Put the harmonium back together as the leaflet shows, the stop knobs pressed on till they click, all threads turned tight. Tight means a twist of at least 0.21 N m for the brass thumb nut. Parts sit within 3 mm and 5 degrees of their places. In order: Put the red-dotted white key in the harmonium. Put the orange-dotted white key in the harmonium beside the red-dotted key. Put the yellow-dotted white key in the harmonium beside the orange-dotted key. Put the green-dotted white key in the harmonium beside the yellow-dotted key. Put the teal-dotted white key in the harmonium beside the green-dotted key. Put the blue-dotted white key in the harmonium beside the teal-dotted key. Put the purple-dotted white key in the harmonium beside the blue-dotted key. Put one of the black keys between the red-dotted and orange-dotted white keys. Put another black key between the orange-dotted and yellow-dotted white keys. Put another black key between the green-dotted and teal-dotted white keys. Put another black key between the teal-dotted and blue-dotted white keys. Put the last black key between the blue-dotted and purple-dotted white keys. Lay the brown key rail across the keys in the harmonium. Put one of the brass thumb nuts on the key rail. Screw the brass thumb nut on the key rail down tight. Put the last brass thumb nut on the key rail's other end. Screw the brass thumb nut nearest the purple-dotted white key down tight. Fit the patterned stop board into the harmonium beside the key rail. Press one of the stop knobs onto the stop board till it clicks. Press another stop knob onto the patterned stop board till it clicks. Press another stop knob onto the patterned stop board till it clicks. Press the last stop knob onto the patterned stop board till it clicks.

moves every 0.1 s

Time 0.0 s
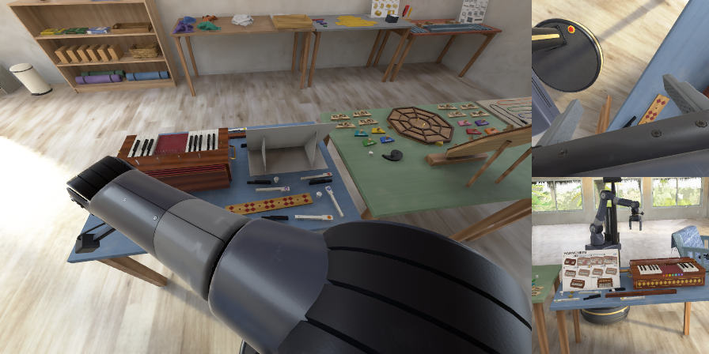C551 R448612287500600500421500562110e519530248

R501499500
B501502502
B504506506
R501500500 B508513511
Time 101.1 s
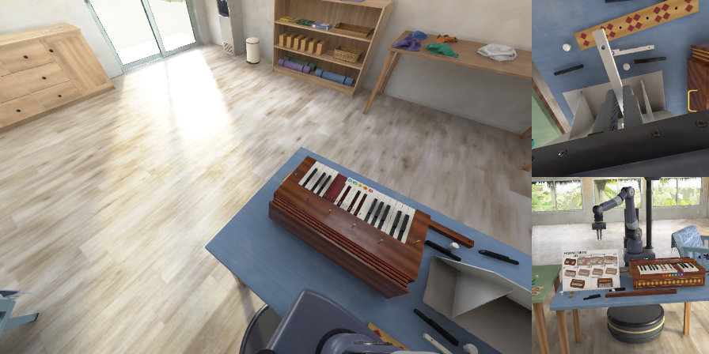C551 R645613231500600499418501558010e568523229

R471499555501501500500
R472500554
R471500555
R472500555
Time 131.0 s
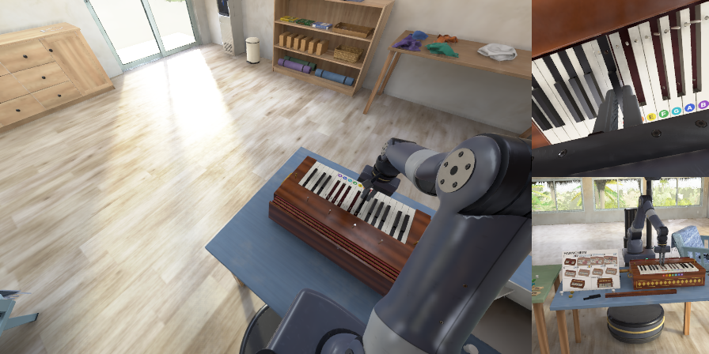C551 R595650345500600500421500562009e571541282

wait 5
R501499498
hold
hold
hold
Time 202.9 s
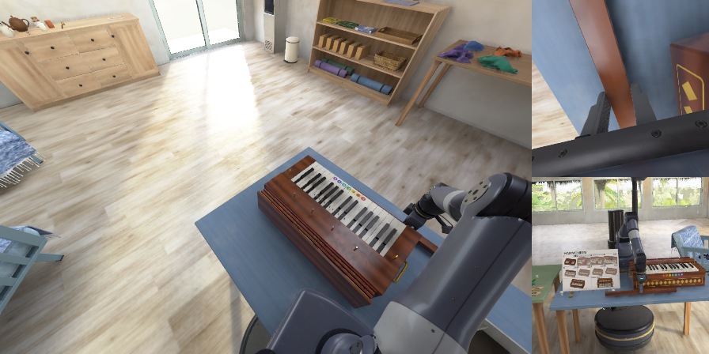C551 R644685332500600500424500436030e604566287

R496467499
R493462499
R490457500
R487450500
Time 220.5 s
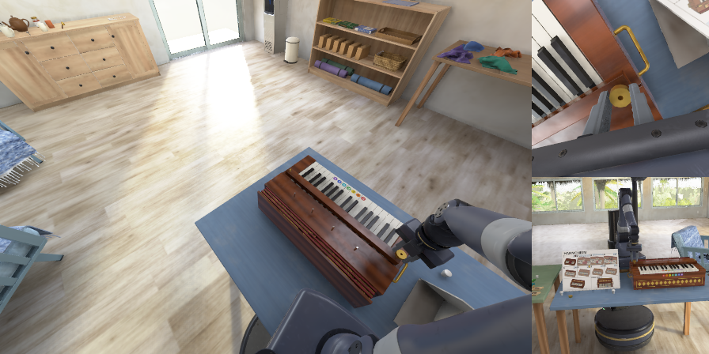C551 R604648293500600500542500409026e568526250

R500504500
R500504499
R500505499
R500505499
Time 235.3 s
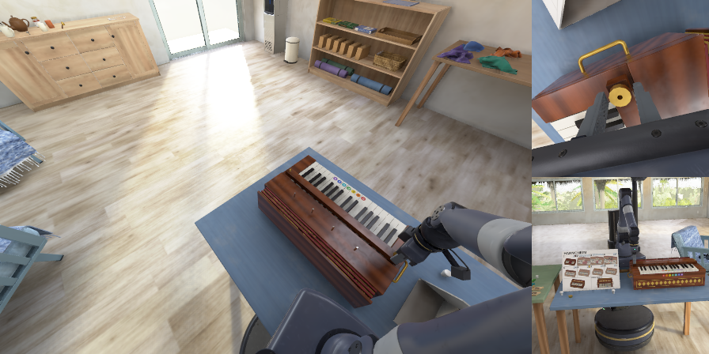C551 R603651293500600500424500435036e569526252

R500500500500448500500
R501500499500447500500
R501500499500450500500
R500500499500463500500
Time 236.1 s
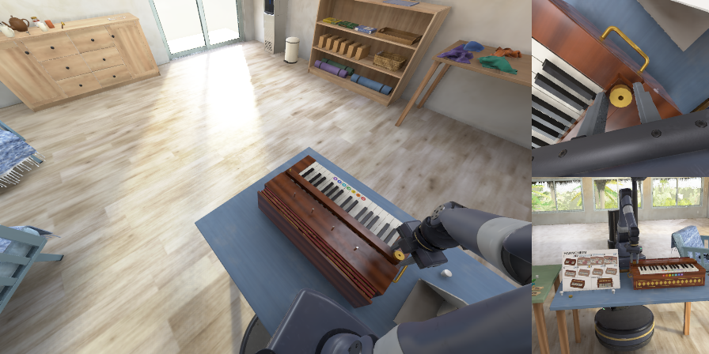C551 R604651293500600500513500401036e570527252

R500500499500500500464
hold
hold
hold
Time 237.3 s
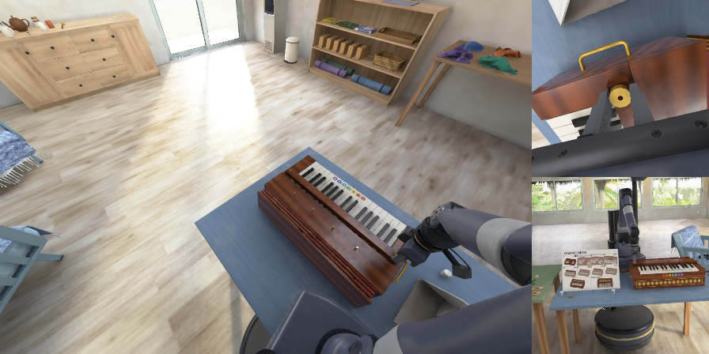C551 R604651293500600500416500445026e570527252

R500499500500554500500
R500499500500554500500
R500499500501554500500
R500499500501554500500
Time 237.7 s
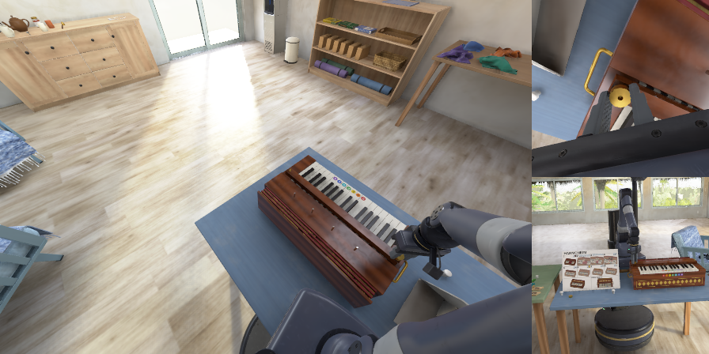C551 R603651293500600500403500522026e570527252

R500499500500555500500
R500499500500553500500
R500499500500554500500
R500499500500554500500
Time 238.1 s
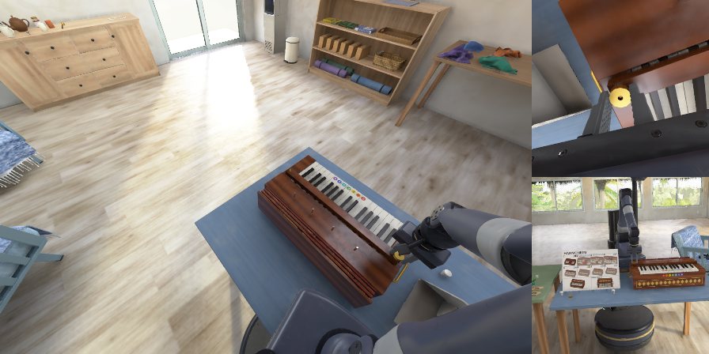C551 R603651293500600500450500587026e570527252

R500499500500553500500
R501499500500554500500
R501499500500554499500
R501499500500554499500
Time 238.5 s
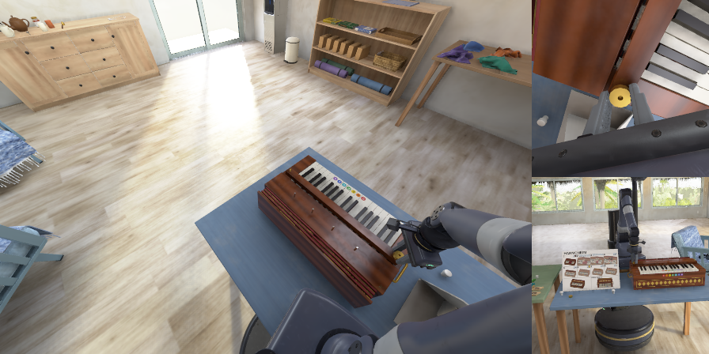C551 R603651293500600500527500596026e570527252

R500499499500554500500
R500499499500554500500
R500499499500554500500
R500499499500554500500
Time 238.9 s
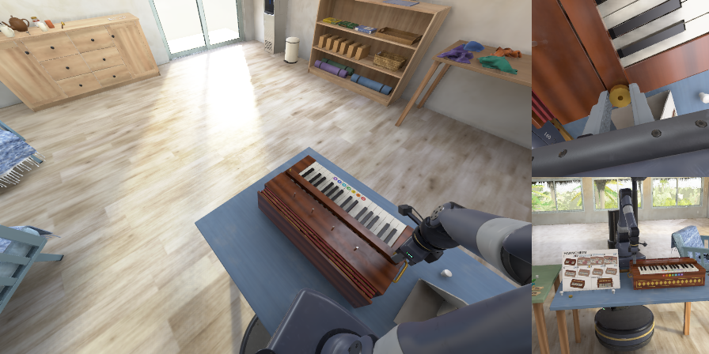C551 R603651293500600500588500547026e570527252

R500499499500553500500
R500499499500554500500
R500499499500551500500
R500499499500531500500
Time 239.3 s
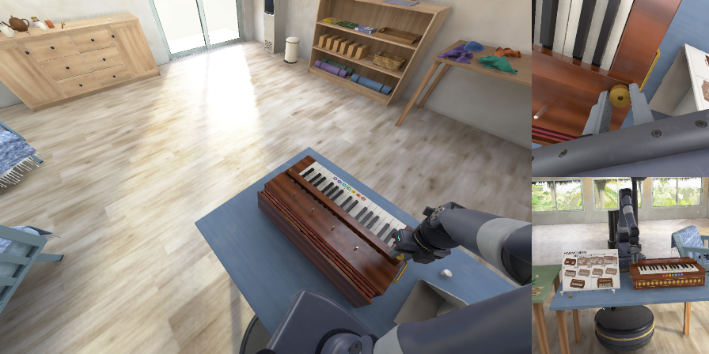C551 R603651293500600500596500470026e570527252

hold
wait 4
R500498499
hold
hold
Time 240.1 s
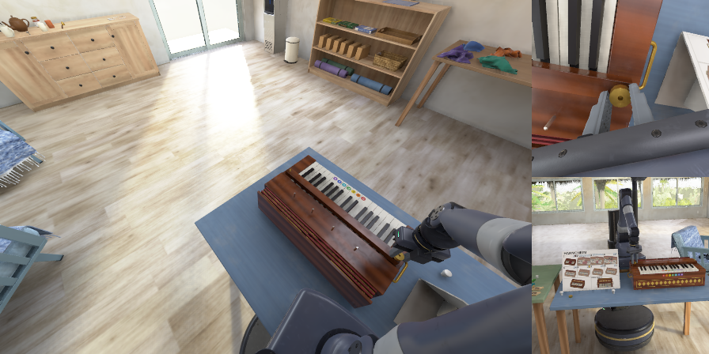C551 R603651293500600500592500462026e570527252

R500498499500500500510
hold
hold
hold
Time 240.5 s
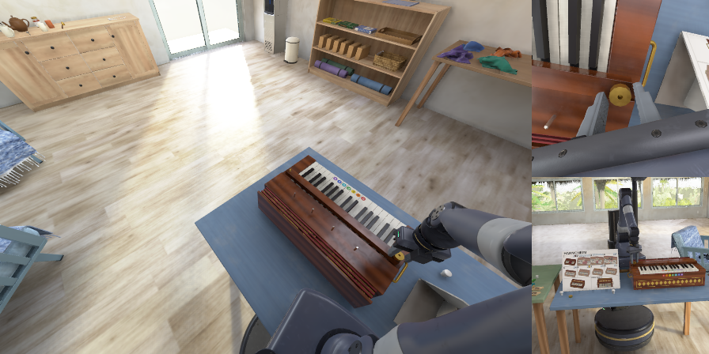C551 R604651293500600500592500462036e570527252

R500500499500489500500
R500500499500468500500
R500500499500453500500
R500499500500448500500
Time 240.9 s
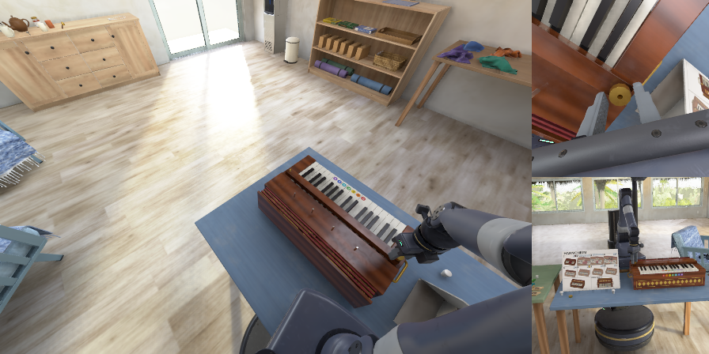C551 R604651293500600500599500511036e570527252

R500499500500448500500
R500500500500447500500
R500500499500448500500
R500500499500447500500
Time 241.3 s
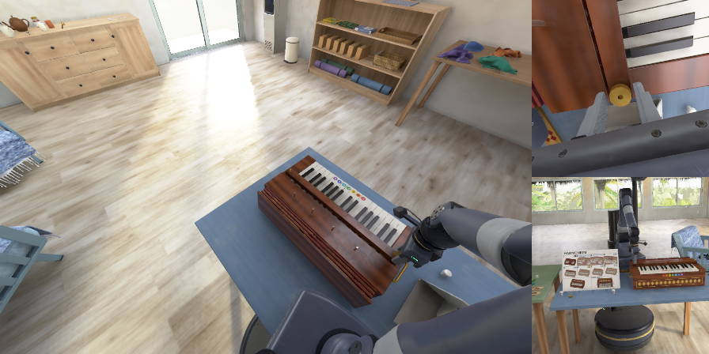C551 R603651293500600500562500578036e570527252

R500499499500448500500
R500500499500447500500
R500500499500447500500
R500500500500449500500
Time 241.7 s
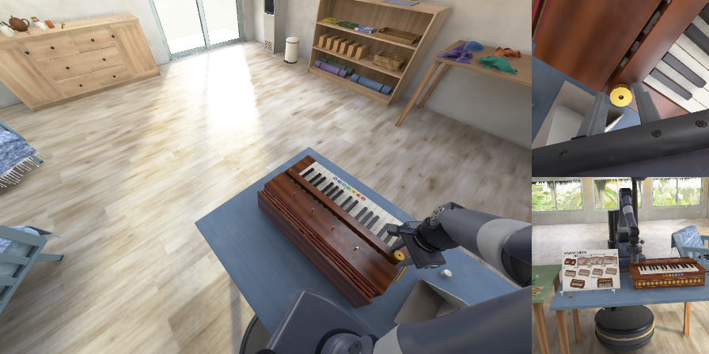C551 R603651293500600500488500599036e569527252

R500499500500448500500
R500499500500448500500
R500499499500447500500
R500500499500448500500
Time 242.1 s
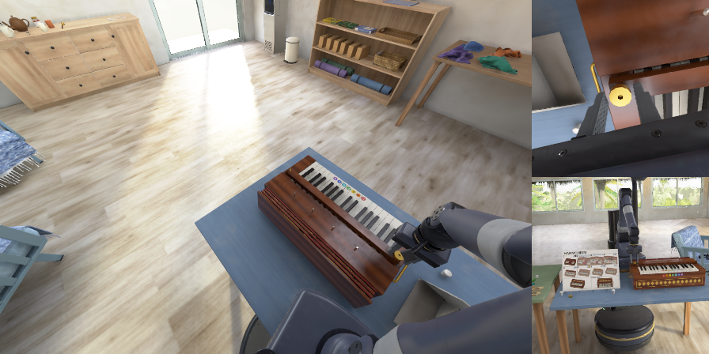C551 R603651293500600500421500562036e569526251

R500500499499448500500
R500500500499448500500
R500500500500448500500
R500500499500448500500
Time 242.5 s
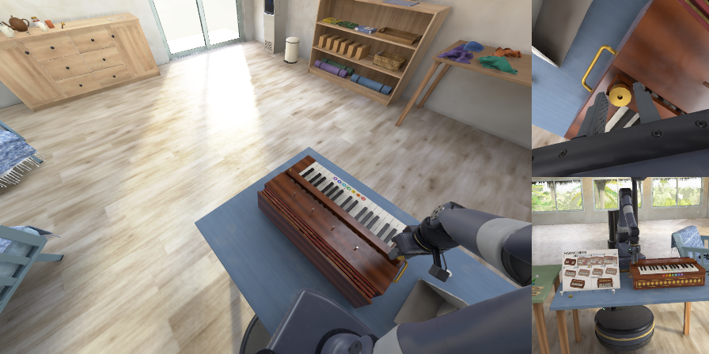C551 R603651293500600500401500489036e570527252

R500499499500449500500
R500499500500448500500
R500500500500448500500
R500500499500447500500
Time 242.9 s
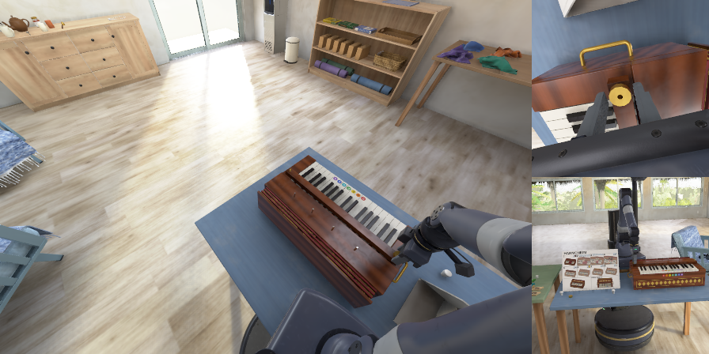C551 R603651293500600500438500422036e570527252

R500500499500447500500
R500499499500448500500
R500500500500456500500
R500500500500469500500
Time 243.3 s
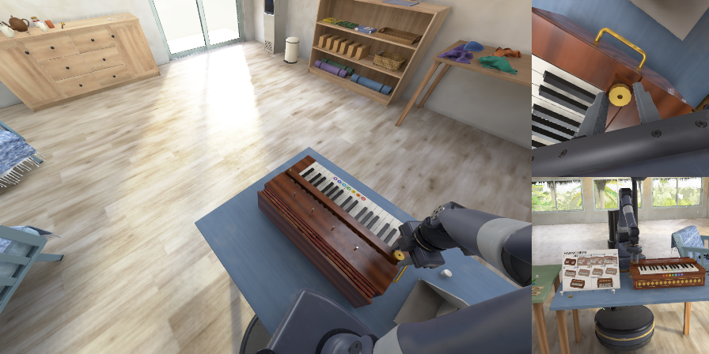C551 R603651293500600500502500400036e570527252

R500500499500482500500
R500500499500493500500
hold
hold
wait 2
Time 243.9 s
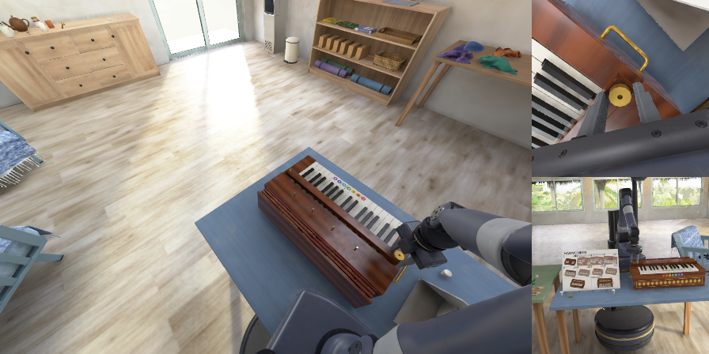C551 R603651293500600500513500401036e570527252

R500500499500500500464
hold
hold
hold
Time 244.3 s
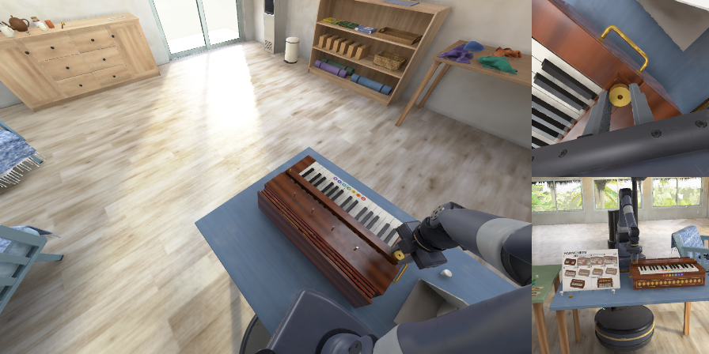C551 R603651293500600500513500401026e570527252

R500499499500504500500
R500499499500522500500
R500499499500542500500
R500499499500552500500
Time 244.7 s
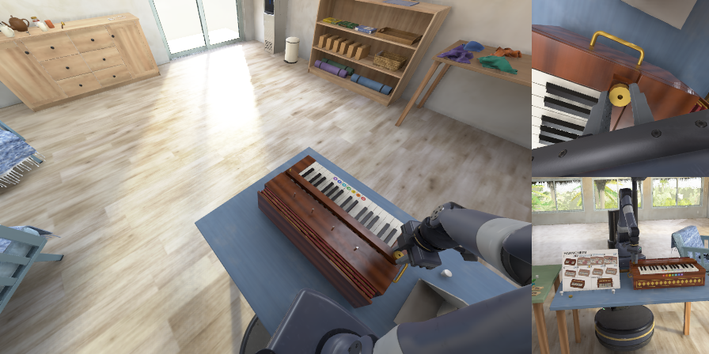C551 R603651293500600500471500404026e570527252

R500499499500553500500
R500499499500553500500
R500499499500553500500
R500499499500554500500
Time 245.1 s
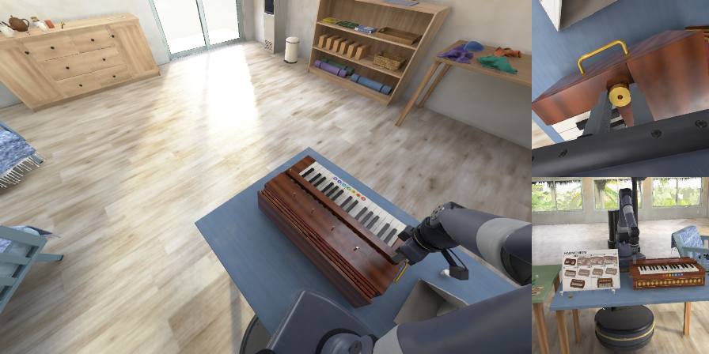C551 R603651293500600500411500455026e570527252

R500499499500554500500
R500499498500553500500
R500499498500553500500
R500499498500555500500
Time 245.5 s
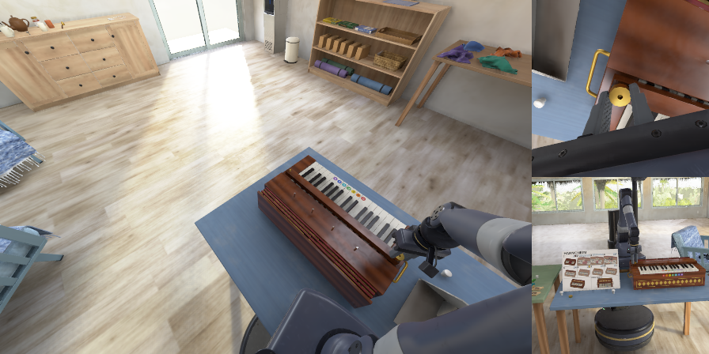C551 R603651293500600500405500532026e570527252

R500499498500554500500
R499499498500554500500
R499499499500554500500
R499499499500553500500
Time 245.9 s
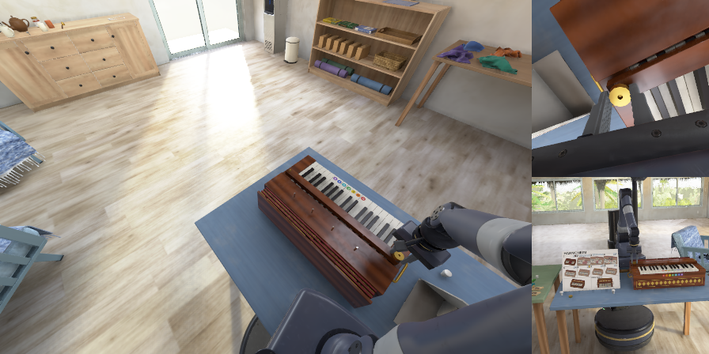C551 R603651293500600500458500591026e570527252

R499499499500553500500
R499499499500554500500
R499499499500554500500
R499499499500553500500
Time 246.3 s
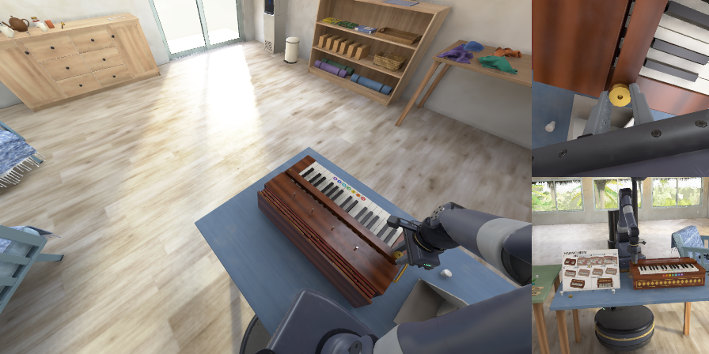C551 R604651293500600500537500593026e570527252

R499499499500553500500
R499499499500553500500
R499499499500554500500
R499499500500553500500
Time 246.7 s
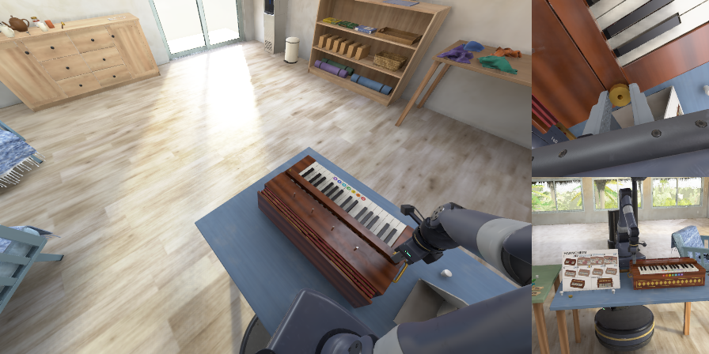C551 R603651293500600500592500538026e570527252

R499499500500554500500
R499499500500554500500
R500499500500550500500
R500498500500532500500
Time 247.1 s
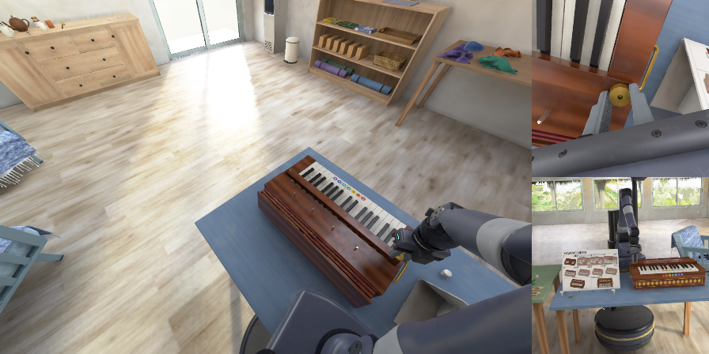C551 R603651293500600500594500466026e570527252

R500498500500511500500
hold
hold
R500498500500500500510
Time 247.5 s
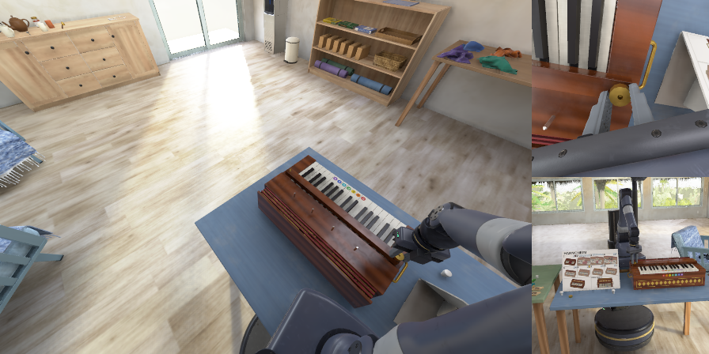C551 R603651293500600500593500462028e570527252

hold
hold
hold
R500500499500488500500
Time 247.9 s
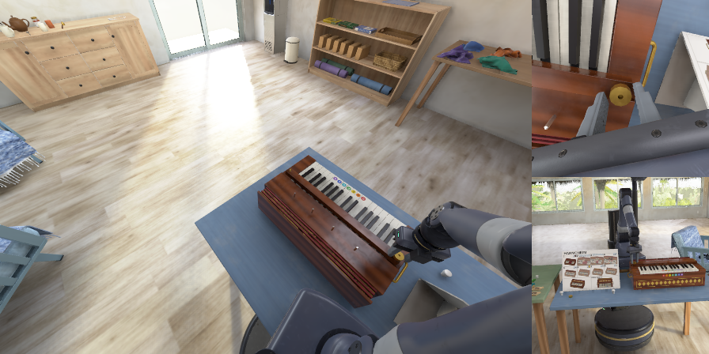C551 R603651293500600500593500464036e570527252

R500500499500467500500
R500500499500453500500
R500500499500449500500
R500500499500448500500
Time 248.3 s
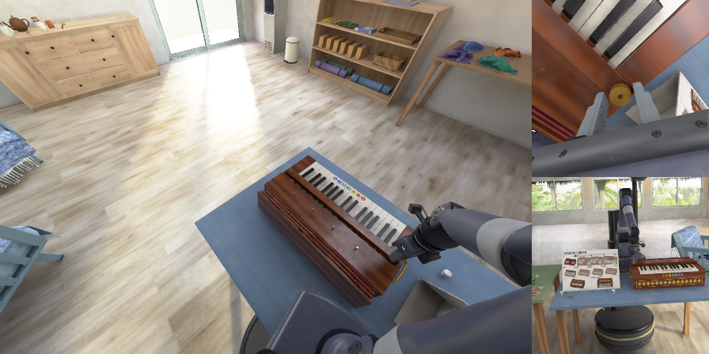C551 R603651293500600500595500532036e570527252

R500500500500449500500
R500500500500448500500
R500499499500448500500
R500499499500448500500
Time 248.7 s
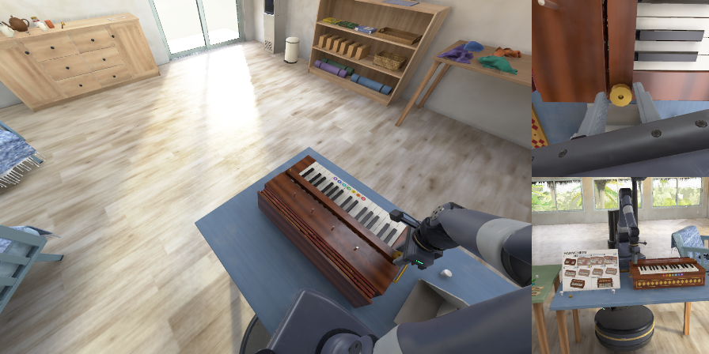C551 R603651293500600500545500589036e569527252

R500500500500448500500
R500500500500447500500
R500500499500447500500
R500499499499448500500
